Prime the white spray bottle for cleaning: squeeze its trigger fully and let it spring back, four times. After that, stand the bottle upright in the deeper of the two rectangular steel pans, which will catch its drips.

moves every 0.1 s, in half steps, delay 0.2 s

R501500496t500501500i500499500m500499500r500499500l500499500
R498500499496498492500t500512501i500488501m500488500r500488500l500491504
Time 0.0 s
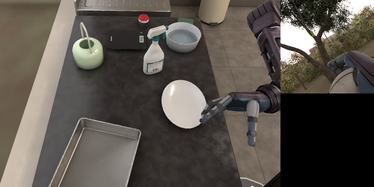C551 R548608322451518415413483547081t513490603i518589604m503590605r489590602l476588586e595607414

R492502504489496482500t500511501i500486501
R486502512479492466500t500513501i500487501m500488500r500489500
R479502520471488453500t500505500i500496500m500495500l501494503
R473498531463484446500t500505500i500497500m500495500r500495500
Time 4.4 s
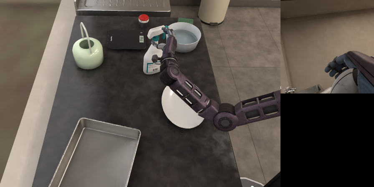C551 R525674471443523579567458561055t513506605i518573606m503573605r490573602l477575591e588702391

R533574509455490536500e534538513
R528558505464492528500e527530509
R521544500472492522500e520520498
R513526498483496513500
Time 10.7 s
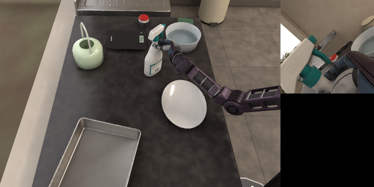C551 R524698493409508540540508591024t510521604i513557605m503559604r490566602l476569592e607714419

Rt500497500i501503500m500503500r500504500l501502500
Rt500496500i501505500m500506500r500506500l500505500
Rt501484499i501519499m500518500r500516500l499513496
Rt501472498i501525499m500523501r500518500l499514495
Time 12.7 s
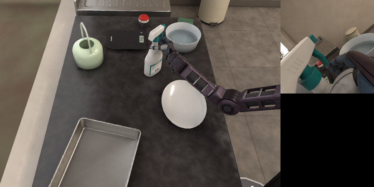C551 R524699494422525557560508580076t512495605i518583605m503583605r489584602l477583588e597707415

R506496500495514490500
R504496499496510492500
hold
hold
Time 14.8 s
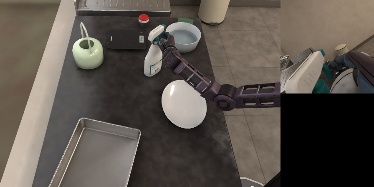C551 R525691494435534568570494571059t512503605i518575605m503573605r489573602l477575591e592701415

R498500493497500503500t502525498i499487500m500496499l500498500
R497500495497500503500t503537494i499481499m500494499
R499500496497500503500t502532495i500481499m500492499
R501496496497500503500t502530493i500475497m500487498r500495500l500495500
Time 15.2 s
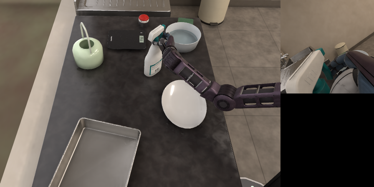C551 R524692493434535567570496571050t513510605i517575605m503571605r489569602l477570592e591701414

R503496497499500504500t501528492i500473496m500487498r500492500l500493500
Rt501529491i500473495r500492500l500493500
Rm500490498
R503496497500500500500
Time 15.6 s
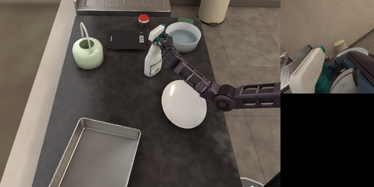C551 R524692493433534566570499571043t513513605i517571606m503565605r489562602l477564592e591701414

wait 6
R503494497503500499500t501517497i501488499m500496499
R505494497t501500500i500499500m500499500
R505494497503500497500t500498500i500502500m500502500r500502500l500502500
R506494500503500497500t500497500i500504500m500504500r500505500l500505500
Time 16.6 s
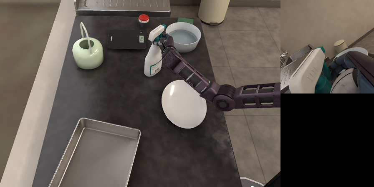C551 R524692493434534567571499571044t512512605i517571605m503565605r489561602l477563592e591701414

R504496499503500497500t501493499i500509500m500508499r500516500l500512500
R504498499503500497500t501490499i500512500m501512499r500516500l500517497
R504498499503500497500t502491499i501510499m501511499r500515500
Rt501496500i501503499m502508499
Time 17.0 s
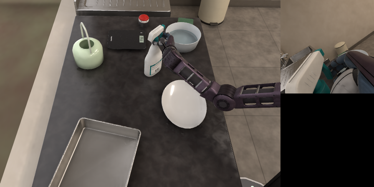C551 R525691494434534567570496571063t512502604i517579605m502575605r489570603l477572592e592701414

R503498499503500499500t500501501i501495500m501501500
Ri500496500m500497501
Ri500498499
Rt500501500i500501497
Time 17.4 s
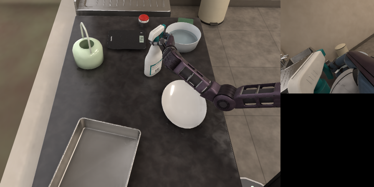C551 R525691494435534568570493571074t513496604i518582606m504584605r489581603l477580590e592701415

Rm500499500
Rt500511500i500507498m500489500r500490499l499490502
R501498498500498500500t500512500m500488500l499488502
R501496498499496502500t500512500m500488500r500489500l500488501
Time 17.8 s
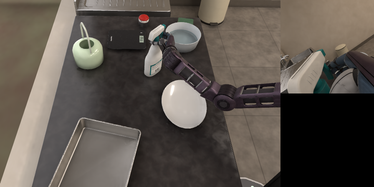C551 R525691494435534568570493571070t513498604i518581605m503581605r489581603l477580590e592701415

R501498496t500503500i500499501m500500499r500492500l500493499
R500498494t501510500i500491502m500497499r500503500l500508499
R500498494497500501500t502523498i500484503m500492499r500506500
R499498496497500503500t502532494i500481502m500487499
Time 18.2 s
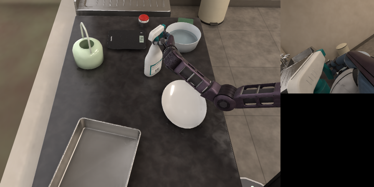C551 R525691494434534567569494572062t513506605i517584606m503577605r489568602l477568592e592702415

R499500496496500505500i500485501
R499498496497500503500t502531492i500485499m501490498r500498500l500498500
R499498496497500503500t502531491i500484498m501491499r500495500l500495500
Ri500483498m500491499r500494500l500494500
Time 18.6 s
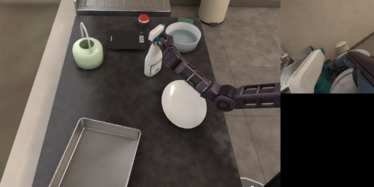C551 R524692493433534566569497572047t513513605i517577608m503568605r489575602l477576591e592701414

Rt503529491i500483498m500487498r500494500l500495500
R505496497
hold
hold
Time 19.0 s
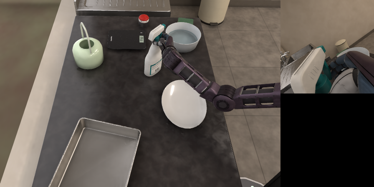C551 R524692493432534565569499572043t513516604i517575606m503568605r489568602l477569592e591701414

Rt501523494i500487499m501491498
R504496499503500499500t500508499i500496500m500497500
R506494500503500497500t500499500i500501500m500501500r500501500l500501500
R506494500503500497500t500497500i500503501m500503500r500504500l500503500
R504494499503500497500t500498500i500504501m500503500r500506500l501504500
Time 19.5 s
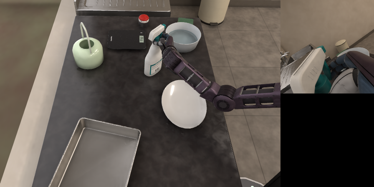C551 R524692493433534566569498572049t513512605i517576606m502571606r489567602l477569592e592701414

R503496499505500497500t500487499i500510498m501508499r500514500l500509498
R503498499505500497500t500487499i501511497m501507499r500511500l500508498
R504498499503500497500t500487499m502507499
Rt500497500i500503499m501502500
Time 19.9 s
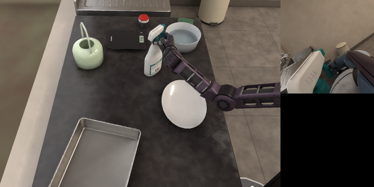C551 R525691494433534567569494572071t513499604i517586605m503581605r489579603l478577590e592701415

Rt500502500i500497501m500499500l499503499
Ri500493502
Ri500492501m500498500
Rt500501500
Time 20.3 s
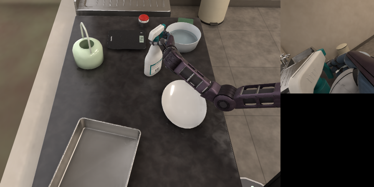C551 R525691494434534567569493572075t513497604i518587605m503582605r489581602l477581589e592701415

Ri500497500
hold
R503498499
hold
Ri500499500
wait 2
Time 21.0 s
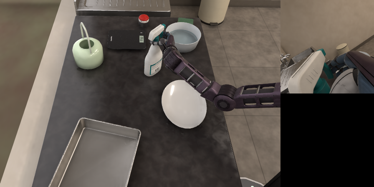C551 R525691494434534567569493572071t513498604i518581605m504581605r489581602l477581589e592701415

R503500499t500513500i500488500m500487500r500489500l500481503
R504500501499500502500i500487500
R503500499497500503500t500513500i500500501m500488500r500489500
R499500496497500503500t500505500i500497500m499500500r500497500l500504500
R498500493497500503500t501518499i499490500m500497500
R498500493497500503500t502529496i499480499m500492499
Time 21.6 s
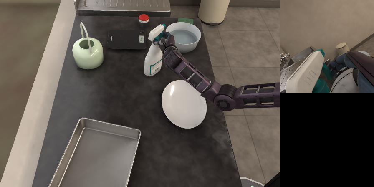C551 R525692494433534566569496572058t513505604i518578606m503574605r489569602l477564592e592701415

R497500495497500503500t502533494i499479499m500489499
R499498496497500503500t502531492i500476497m500488498r500498500l500498500
Rt502530491i500475496m500490498r500495500l500495500
Rt501529491i500474496m500490498r500493500l500494500
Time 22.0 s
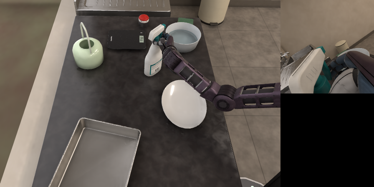C551 R524692493433534565569499572044t514514604i517574606m503568605r489570602l477571592e591701414

R504496499i500476496m501492499
hold
hold
R504496499503500499500t501516497i500488499m500497499
Rt500501500i499500500m499500500r500501500
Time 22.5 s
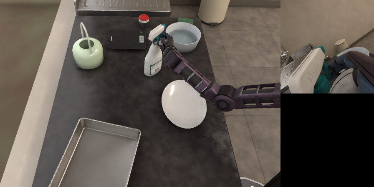C551 R524692493432534565569500572043t513513605i518572605m504566605r489563602l477565592e591701414

R506494502503500497500t500498500i500502500m499502500r500503500l500503500
R506494502505500497500t500497500i500504500m500504500r500506500l500505500
R504496499506500496500t500492499i500508500m501507499r500514500l500510499
Rt500490499i500512499m501510499r500516500l500512498
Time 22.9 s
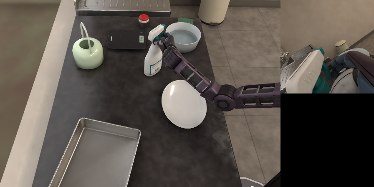C551 R525692494433534566569497572057t513505605i518576605m502573605r489566602l477568592e592701415

R503498499503500497500t500490499i500511499m501510499
R503498499t500495500i500502500m501506500
R504498499t500500501i500494501m500500501l500503499
Rt500502501i500492501
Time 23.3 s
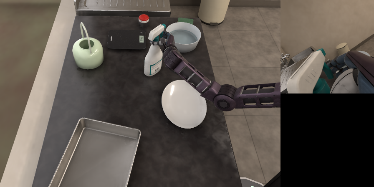C551 R525691495434534567569494572078t513495604i518588604m503583604r489581603l477579590e592701415

hold
hold
R501498496t500512500i500490500m500489500r500489500l500490503
R501498496499502502500i500488500m500489500l500489502
R499498496t500511500i500493500m500489500r500489500l500490502
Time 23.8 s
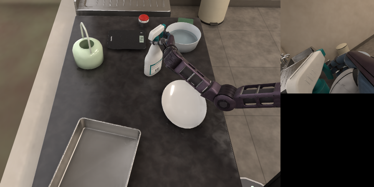C551 R525691495434534567569494572068t513499605i518579605m503580606r489580603l477580590e592702415

R497500495497502503500t500499500i499500500m500498500r500496500l500494500
R498500493497500503500t501512500i500494500m500498499l500501500
R498500493497500503500t502525498i499487500m500495499
R499500496497500503500t502535494i500481499m500491498
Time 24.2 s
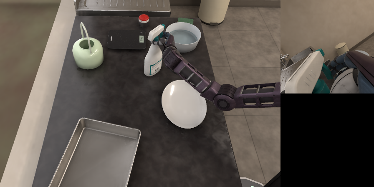C551 R525692494434534567570496571059t513503605i518576605m503574606r489570603l477569592e592701414

R499498496497500503500t502531494i500481499m500490498
Rt501529492i500475497m500487498r500495500l500495500
Rt501528491i500473495m500488498r500493500l500492500
Rt501528491r500493500
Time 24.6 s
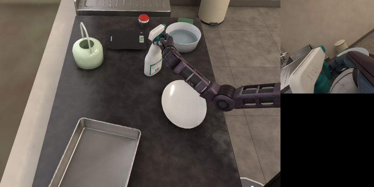C551 R524692493433534566570499571043t513515605i517573605m503568604r489569603l477571592e591701414

R504496499i501475496m501491499l500496500
Rt502531491i501477496
Rt501516497i500488499m500496499
R504494499503500499500t500501500i499500500m499500500r500501500l500501500
R504494499503500497500t500498500i499502500m499502500r500504500l500503500
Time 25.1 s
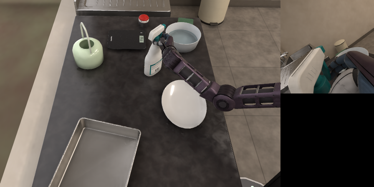C551 R524692494433534566570499571043t513512604i517571605m503565605r489562603l477563592e591701414

R504494499503500497500t500497500i500504500m500504500r500506500l500506500
R504496499503500497500t500493499i500509500m501507499r500514500l500512499
R504498499505500497500t501490499i501512499m501511499r500515500l500513498
R504498499505500497500t501490499i501511499m502510499r500513499
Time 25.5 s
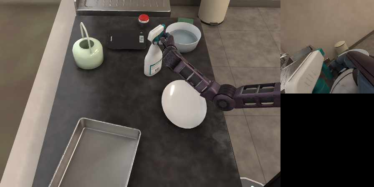C551 R525691494434534567570497571060t512503604i516578605m502574605r489569603l477570592e591701414

R504498499503500497500t500495500i501502500m501507500
Rt500500501i501495501m500501501
R504500499t500503501m500498501l500501500
R504508499497500501500l500501500
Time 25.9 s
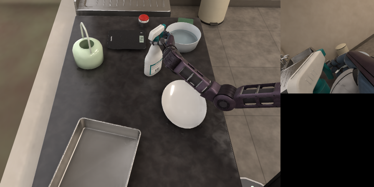C551 R525691495435534567570494571075t513496604i518583605m503583605r489581602l477579590e592701415

R504518499494500506500l500502499
R503526499490500511500m500499500e507506504
R501528498487500513500
R503522499491500510500
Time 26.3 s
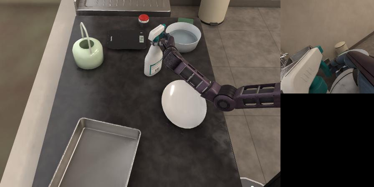C551 R526695495433534566570499571071t513498605i518581605m504581605r489581602l477580590e593702415

hold
R503502497l499503499
hold
hold
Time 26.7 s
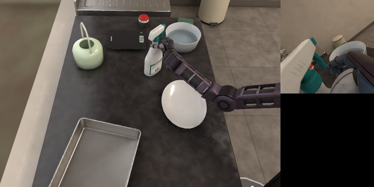C551 R526698495432534565570505571071t513498605i518581605m504581605r489581602l478579590e593703415

R501498496t500505500i500495500m500495500r500494500l500496502
R499496496l500496502
R497496495499500502500m500495500r500494500
R498496493t500504500i500496500m500495500r500494500l500496501
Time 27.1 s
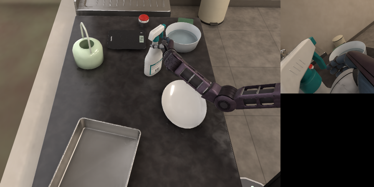C551 R525698495432534565570505571064t513501605i518578605m504578605r489577602l477578591e593703415

R498498493t500505500i500495500m500495500r500494500l500495501
R498498493m500495500r500495500l500495500
R497498495t500504500i500495500m500495500r500495500l499498500
R498496493t499504500i500495500m500495500r500495500l499500499
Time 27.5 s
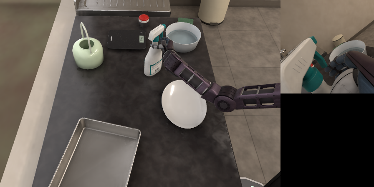C551 R525698494432534565570506571053t513506605i518572605m504572605r489571602l478571593e593702414

R498496493t499504500i500495500m500495500r500495500l499502499
Rt500504500i500495500m500495500r500495500l499502498
R499498496t500504500i500495500m500495500r500495500l499503498
R497498495t500504500i500495500m500495500r500495500l499505499
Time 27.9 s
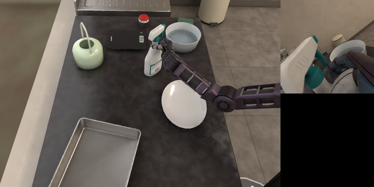C551 R524698493432534565570506571044t512510605i518567605m504566605r489565602l478569593e592702414

Rt500504500i500495500m500495500r500495500l500506499
R499498496t500504500i500495500m500495500r501500500
Rt500505500i500495500m500495500r501500500
R499498496t500505500i500495500m500495500
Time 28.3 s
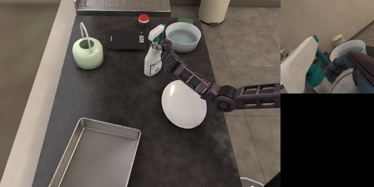C551 R523698493432534565570506571033t513515605i518561605m504560605r489562602l477574592e592702414

R499498496t500505500i500494500m500499500
Rt500502500i500494500r499500500
Rt500507499i500496499m500496499r499499500
Rt502522493i500489496m500491497r500497499l499501500
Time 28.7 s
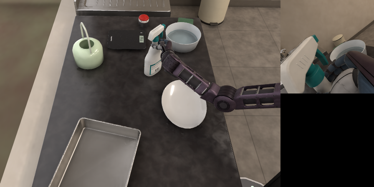C551 R523698492432534565570506571027t513518605i518557606m504559606r490563602l478573592e592702413

Rt504535486i499482493m500488496r500495499
Rt505538483i499480492m500487495r500494499l499500500
Rt505537483i499479492m500486495r500494499
hold
Ri499478492m500485494
R501488496l500499500
R501466496
R501434496
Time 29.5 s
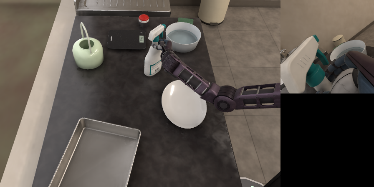C551 R523698492432534565570505571024t512521604i517556605m503559606r489563602l476573592e592702413

R502398494
R501382484501498503500
R493382468502494501500e463450479
R481402448500488500500e465458465
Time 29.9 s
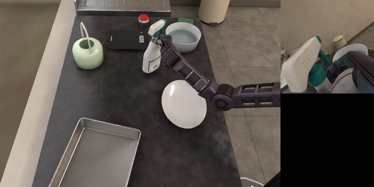C551 R522684492432534564570506571023t511521604i515557606m502558606r490560602l477572592e587696413

R470426425500482500500
R464450410502480501500
R460464403501478503500
R458474402499476502500
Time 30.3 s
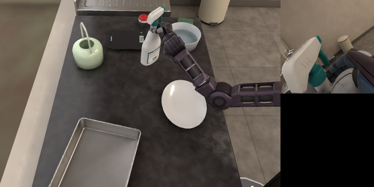C551 R517667480426535557563505578023t511521604i515557606m502558606r490560602l477572592e582690404

R457480400499474502500
R457482400502474501500
R457482400502474501500i502477491r500496500
R457482400500474500500e497494465
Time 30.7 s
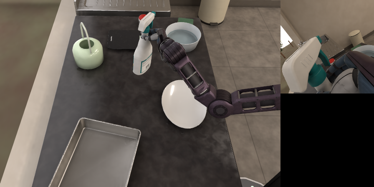C551 R506663457416534542547506588023t511521604i515557606m502558606r490560602l477572592e580689394

R457486398499474502500e499496477
R459490400499474502500e501498485
R459492400499472502500e499498489
R459494400500472500500e498496493
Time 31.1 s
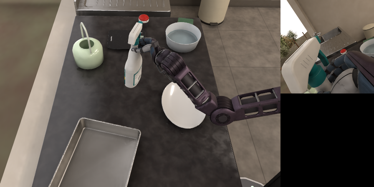C551 R497661439410534528532506595023t510521604i521555606m502558606r490560602l477572592e579689388

R457496400500470500500t508537482i496479491r500494499e497492497
R457498400500470500500e497490495
R459502400499468502500e496490499
R459504400499468502500e496488494
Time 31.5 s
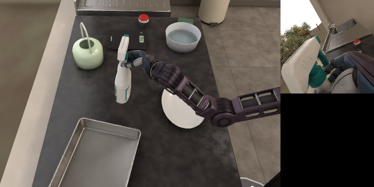C551 R487661419407535510513506599023t510521604i520556606m502558606r490560602l477572592e579687387

R458506402500468500500e494482498
R458508402500468500500e490476497
R458508402499468502500t509537482i498478491e489472494
R458510402499468502500e487466494
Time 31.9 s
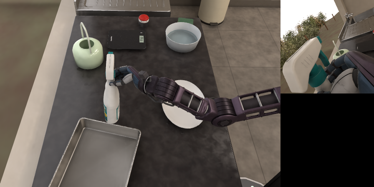C551 R478663398407535489491505599023t511521604i519556606m502557606r489559602l477572592e577684386

R458512402499468502500e487456496
R467520422500474500500e491462495
R482532452498484499500e496482494
R494530479498492499500
